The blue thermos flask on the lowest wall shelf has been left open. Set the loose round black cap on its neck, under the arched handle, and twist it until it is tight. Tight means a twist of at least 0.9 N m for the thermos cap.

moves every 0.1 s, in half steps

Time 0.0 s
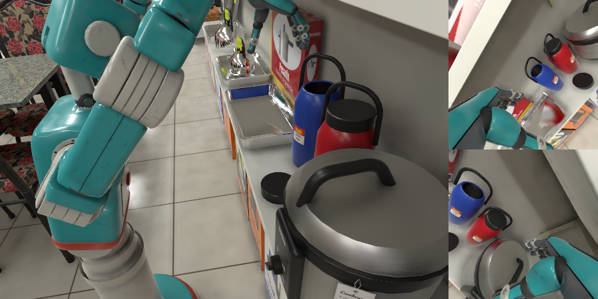C536 R516537366500600500599500513063t510492581i514569582m503570583r492570580l481569568e471534331 L479533441499600500401499487063t510508581i514431582m503430583r492430580l481431568e436542449

R497500498 L497498498
hold
Lr500507501l500501501
L499500497i501500500m501500500r500528496l501516505
Li502500500r501542478l504536497
Lm501500500r502533465l505540479
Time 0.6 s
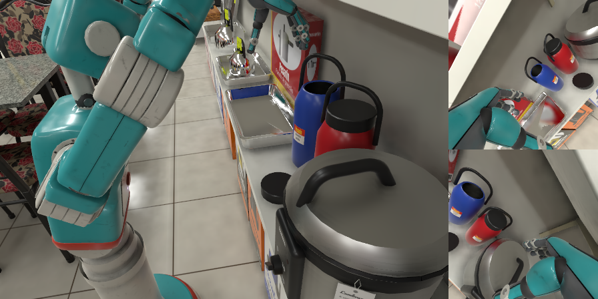C536 R516537366500600500599500513063t510492581i514569582m503570583r492570580l481569568e471534331 L480534441499600500401499487063t510508581i515431582m503430583r492459575l483449572e436542449

Lr501515472l503525470
Lr500503486l501507477
Lr500500497l500500490
Lt500499500i500501500m500501500r500500496l500500495
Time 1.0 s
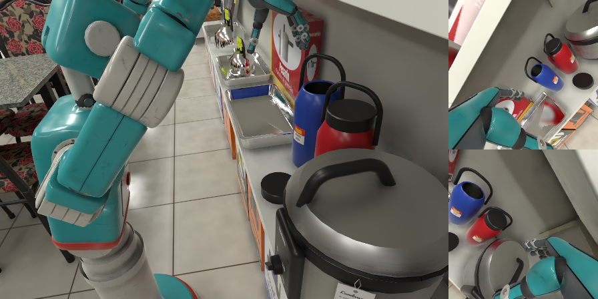C536 R516537366500600500599500513063t510492581i514569582m503570583r492570580l481569568e471534331 L480534441499600500401499487063t510508581i516431582m504430583r493474547l486474542e436542449

L504508498505506496500t500493501i500507501m500505500
L513524499511516490500t500493501
L520540499515524488500t500494500i500506500m500505500
L524550496516526486500t500496500m500505500
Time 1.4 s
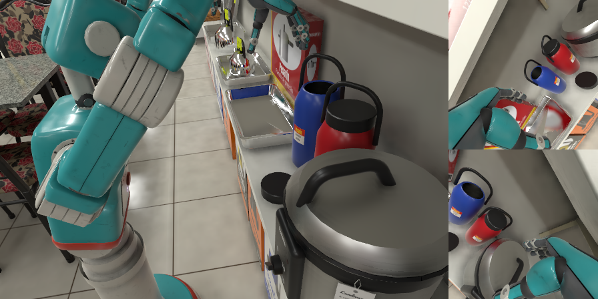C536 R516537366500600500599500513063t510492581i514569582m503570583r492570580l481569568e471534331 L483538441505600506400505497054t510501582i516438583m504435583r493474544l486475539e435546452

L529556492516524486500t500493500i500503500
R498500496 L533560490516524486500t501476498i499512500m500512499r500499499l501499499
L536564485516526486500t500501500i500501500m500501500r500499500l501500500
L539568480517526485500t500507500i500497500
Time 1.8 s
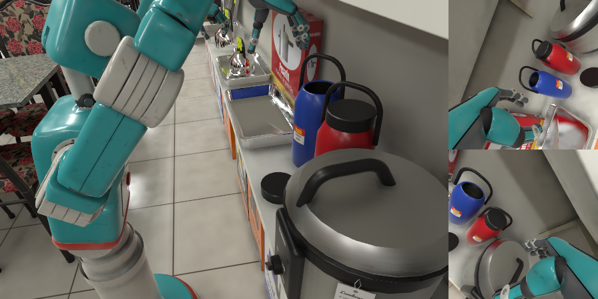C536 R516537366500600500599500513063t510492581i514569582m503570583r492570580l481569568e471534331 L490551439517597516402514517031t510486582i515446583m504444582r493473543l486474539e434556457

L540574476516524486500r500500501
L540576471516524486500
L542578465516526486500
L544580462516526486500
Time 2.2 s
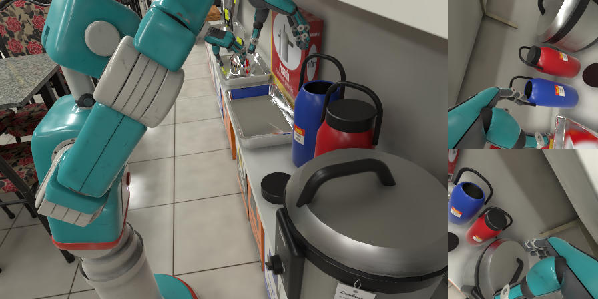C536 R516537366500600500599500513063t510492581i514569582m503570583r492570580l481569568e471534331 L500568434530592523409521536049t510499582i516440583m504439583r493473544l486475539e434563460

L542582461516524486500
L542584458516524486500
L539584454516526486500
L538582453516526486500
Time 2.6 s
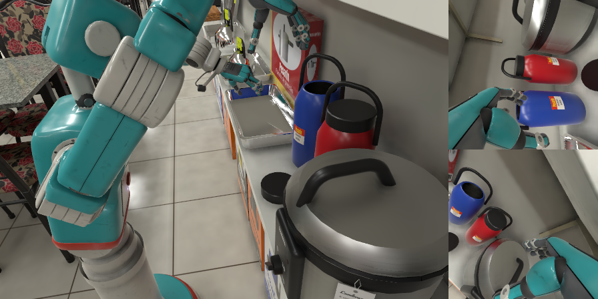C536 R516537366500600500599500513063t510492581i514569582m503570583r492570580l481569568e471534331 L510586426544586527420523555049t510499582i516440583m504439583r493473544l486475539e439567459

L536582452516524486500
L533584452516524486500
L531584453517526485500
L528582456517526485500
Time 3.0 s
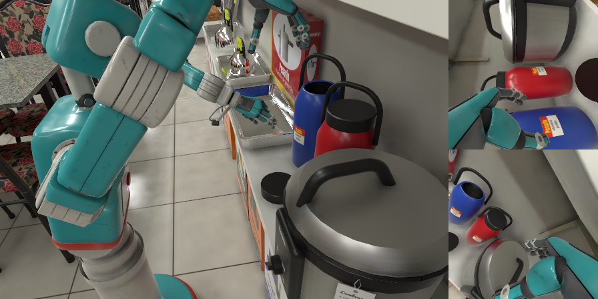C536 R517537366500600500599500513063t510492581i514569582m503570583r492570580l481569568e471534331 L518604416557577528434523571049t510499582i516440583m504439583r493473544l486475539e448573457

L524578459516524486500e544538476
L521576464516524486500
L519574467517526485500
L516572472517526485500
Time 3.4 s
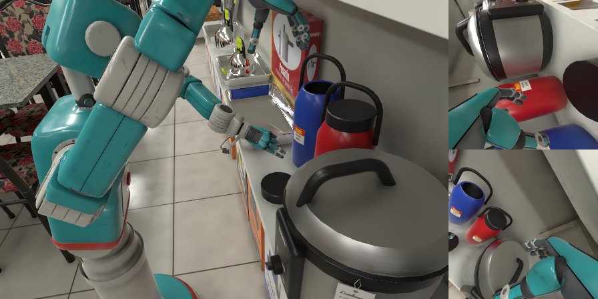C536 R517537366500600500599500513063t510492581i514569582m503570583r492570580l481569568e471534331 L523621408569568525451520585049t510499582i516440583m504439583r493473544l486475539e456583452

L511568476516524486500
L505564482516524486500
L502556487519526486500
L501550491519524486500
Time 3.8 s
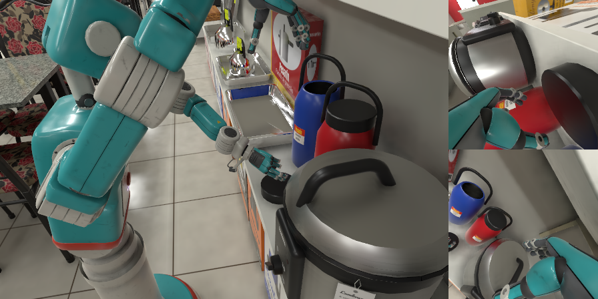C536 R516537366500600500599500513063t510492581i514569582m503570583r492570580l481569568e471534331 L526634404580557519469512594049t510499582i516440583m504439583r493473544l486475539e457593448

L499534494511518490500
L498514499505508496500
hold
L498498499
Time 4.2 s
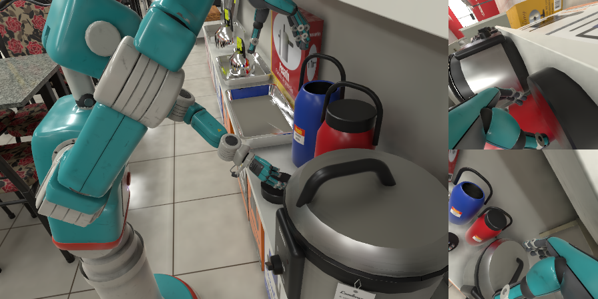C536 R516537366500600500599500513063t510492581i514569582m503570583r492570580l481569568e471534331 L526639404583553515477508597049t510499582i516440583m504439583r493473544l486475539e456598446

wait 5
L497496498
hold
L497496498
hold
hold
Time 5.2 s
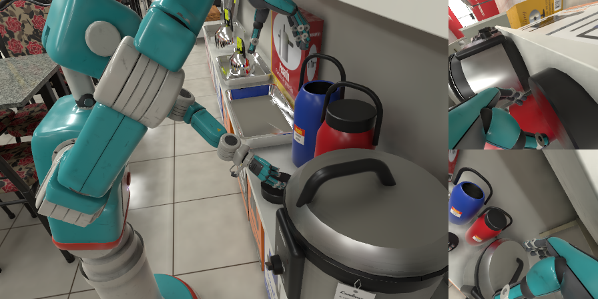C536 R516537366500600500599500513063t510492581i514569582m503570583r492570580l481569568e471534331 L526639403583553515477508597049t510499582i516440583m504439583r493473544l486475539e456597447

L499508497
L501520498
L500522500
L497518501
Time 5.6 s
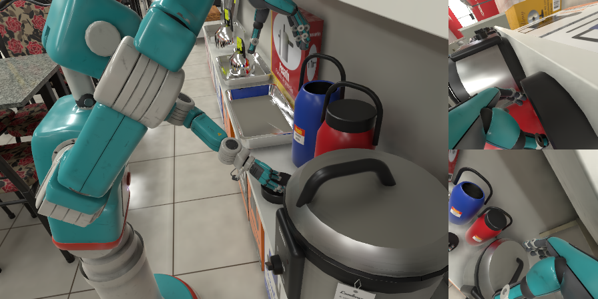C536 R516537366500600500599500513063t510492581i514569582m503570583r492570580l481569568e471534331 L526642403583553515477508597049t508499582i515440583m504439583r493473544l486475539e456600445

hold
L498506499
Lt504500500i503501500
Lt505500500i504501500
L498504499t506500500
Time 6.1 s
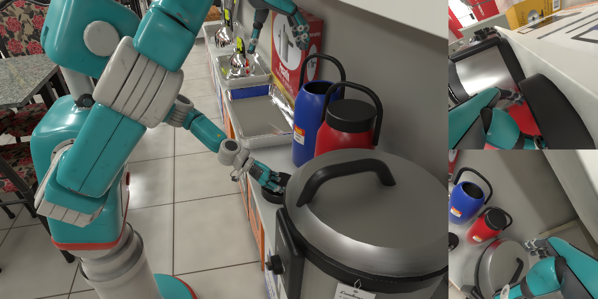C536 R516537366500600500599500513063t510492581i514569582m503570583r492570580l481569568e471534331 L526643403584553515477509597049t506498582i513439583m504439583r493473544l486475539e455601445

L485502497t507500500i505501500
L470500495
L457500493t508500500
L449500493
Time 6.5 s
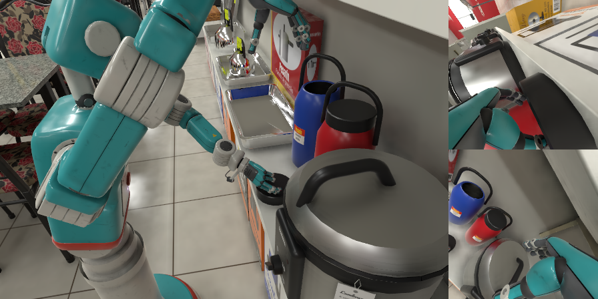C536 R517537366500600500599500513063t510492581i514569582m503570583r492570580l481569568e471534331 L521642403584553515477509597049t508498582i514439582m504439583r493473544l486475539e453601447

L454502494t508500501i505502501e484496514
L463500495503500499500
L477490499514506497500
L486480503527512496500i504502500
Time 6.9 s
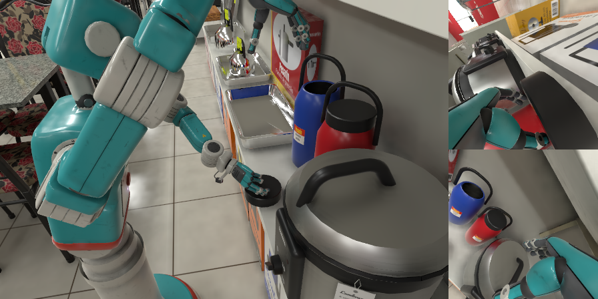C536 R517537366500600500599500513063t510492581i514569582m503570583r492570580l481569568e471534331 L514641402584551516478505598049t513498582i517439583m504439583r493473544l486475539e450599450

L482480502535514494500t501500500
L470486502536514492500t496500500i499500500
L465490499535514494500t495500500i497499500
L465492499535512494500
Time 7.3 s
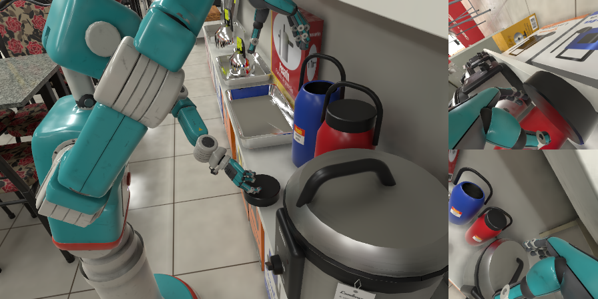C536 R516537366500600500599500513063t510492581i514569582m503570583r492570580l481569568e471534331 L509638403588543519488481597048t512498583i518440583m504439583r493473544l486475539e451593452

L465494499534514491500
L465494499534514491500
L466494497533514493500
L469498496535514494500
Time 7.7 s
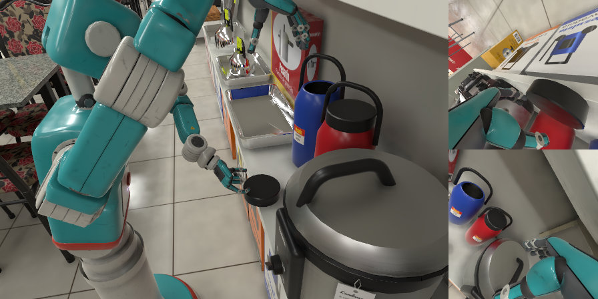C536 R516537366500600500599500513063t510492581i514569582m503570583r492570580l481569568e471534331 L502637402592533519496457590049t510498582i516440583m504439583r493473544l486475539e451590453

L477504499536514492500
L484512499534512491500
L489516498533512493500e520502487
L492516497533514493500e523502484
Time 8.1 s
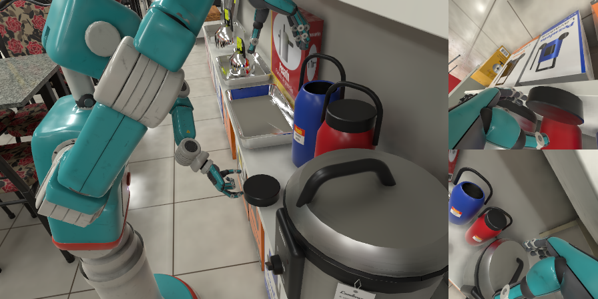C536 R516537366500600500599500513063t510492581i514569582m503570583r492570580l481569568e471534331 L498639402596523517502436577049t510498582i516440583m504439583r493473544l486475539e453590452

L494518498534514491500e516508486
L496520499536514492500e511516486
L497520501535514494500
L498520499533514493500
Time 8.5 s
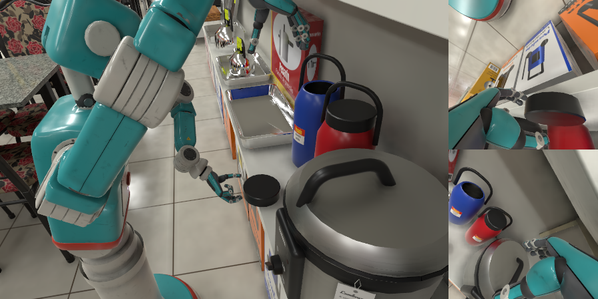C536 R516537366500600500599500513063t510492581i514569582m503570583r492570580l481569568e471534331 L497643402598514512505418557049t510498582i516440583m504439583r493473544l486475539e456592449

L498520499534512491500e507520485
L498520499534512491500
L502514501533514493500
L509508501535514494500e513506487
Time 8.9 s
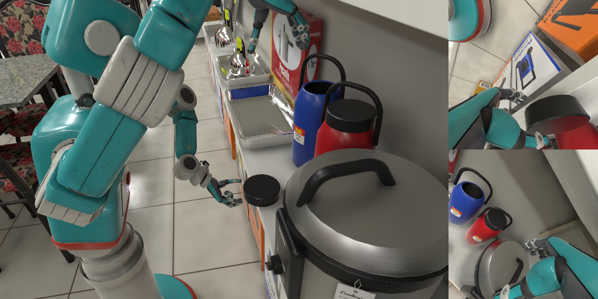C536 R516537366500600500599500513063t510492581i514569582m503570583r492570580l481569568e471534331 L498647402600507504505406535049t510498582i516440583m504439583r493473544l486475539e458595446

L513504502535514494500e509508489
L515504503533514493500e510506488
L515504503534512491500e510506488
L513504502532512492500e505510489
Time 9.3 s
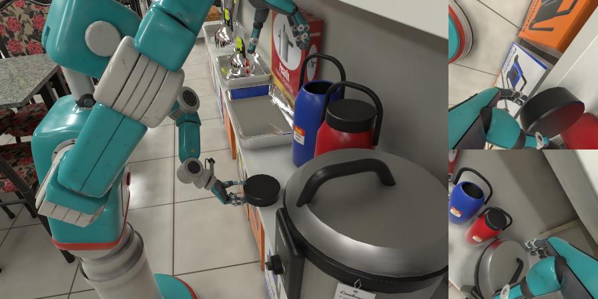C536 R516537366500600500599500513063t510492581i514569582m503570583r492570580l481569568e471534331 L501648403600501495502400509049t510498582i516440583m504439583r493473544l486475539e460597444

L507502500519508496500e502508494
hold
hold
hold
L503498502t500497500i499504500m500505500
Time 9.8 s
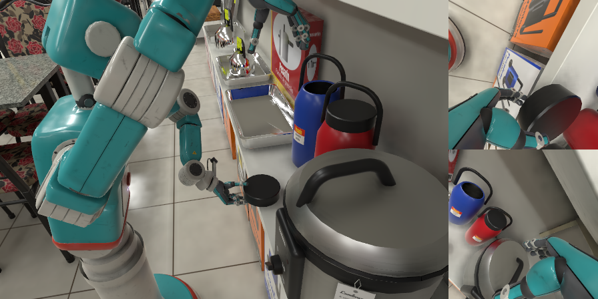C536 R516537366500600500599500513063t510492581i514569582m503570583r492570580l481569568e471534331 L502648403600500492500400500049t510498582i516440583m504439583r493473544l486475539e460598443

L508498503
Lm500505500
Lt500497500i500504500m500505500
Lt500497500i500504500m500505500
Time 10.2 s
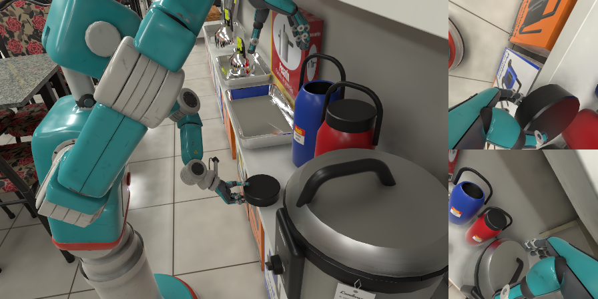C536 R517537366500600500599500513063t510492581i514569582m503570583r492570580l481569568e471534331 L503648403600500492500400501040t510495582i515445583m504445583r493473544l486475539e460598443

Li500504500m500505500
Lt499497500i500504500m500505500
Lt499497500i500505500m500505500
Lt500497500i500506500m501505500
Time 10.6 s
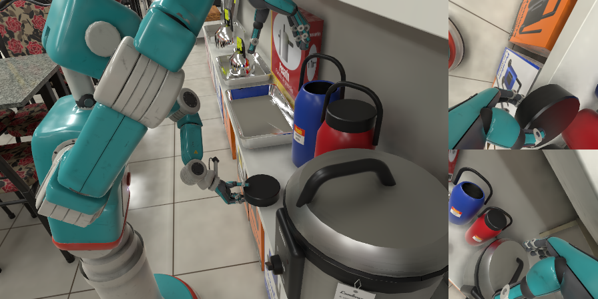C536 R516537366500600500599500513063t510492581i514569582m503570583r492570580l481569568e471534331 L503648403600500492500400501031t510492582i515450583m504452583r493473544l486475539e460598443

Lt500496500i500506500m501505500
Lt500495500i500506500m500501500
Lt500498499i500502499m500502499
Lt501492499i500504499m499504499r500500499
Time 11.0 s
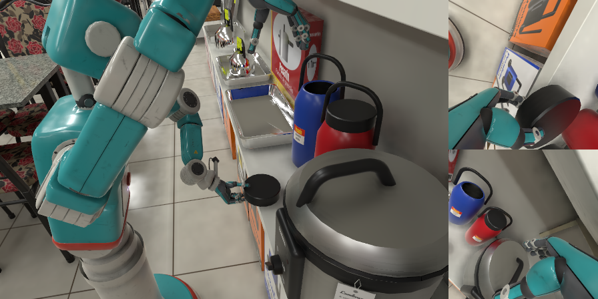C536 R516537366500600500599500513063t510492581i514569582m503570583r492570580l481569568e471534331 L503648403600500492500400501027t510491583i516454583m504453583r493473544l486475539e460598443

Lt501486498i499506498m500507498r500500498l500500498
Lt501484497i499508498m500508497
Lr500500498
L500496500501498498500t501484497i499509498m499509497r500500498l501500498
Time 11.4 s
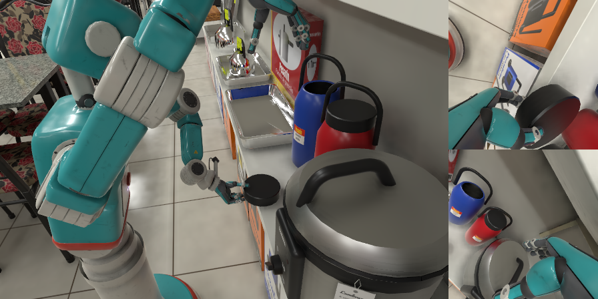C536 R516537366500600500599500513063t510492581i514569582m503570583r492570580l481569568e471534331 L504648403600500492500400501025t510490582i515454583m505454583r493473542l486475537e460598443

L506478499501490498500
L510456499500482500500r500500498
L515440503502480501500
L520428506500478500500m500508497r500500498l500500499
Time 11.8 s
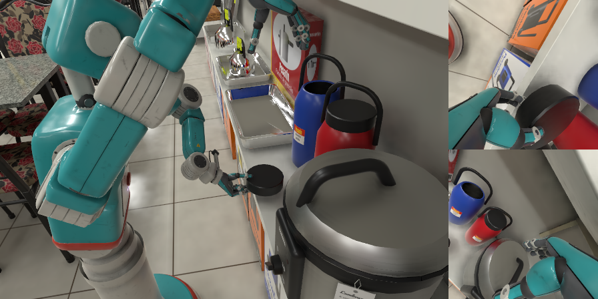C536 R517537366500600500599500513063t510492581i514569582m503570583r492570580l481569568e471534331 L506639404600501505501400500025t510490582i515455583m504455583r493474540l487474536e462595443

L525418509500478500500
L528410511500478500500
L530406510501478498500
L530402510501476498500
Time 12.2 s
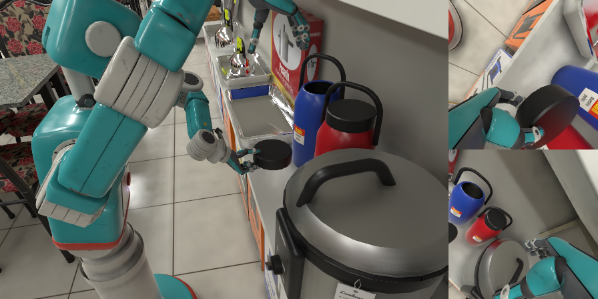C536 R517537366500600500599500513063t510492581i514569582m503570583r492570580l481569568e471534331 L513620407598500521500400500025t510490582i515455583m504455583r494474539l486474535e465586444

L530400510500476500500e518444490
L531398511500478500500
L531402511501478498500
L531408511501478498500
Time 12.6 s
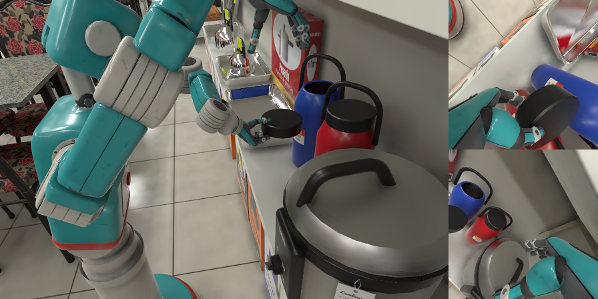C536 R517537366500600500599500513063t510492581i514569582m503570583r492570580l481569568e471534331 L520599410593500537500400500025t510490582i515455583m504455583r494474539l486474535e468574442

L533418512500476500500
L535428513500476500500
L536446514500478500500
L533464515501480498500
